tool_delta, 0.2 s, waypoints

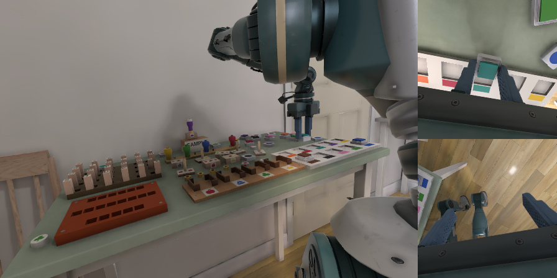R 717 -24 521, 0 100 0, 93 0 -36, 110. L 335 163 711, 0 100 1, 92 0 40, 36. Base. Camera 211, -2 20 98, 100 10 0

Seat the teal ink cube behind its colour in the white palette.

R500500500 L471503503500499499491 B500500500
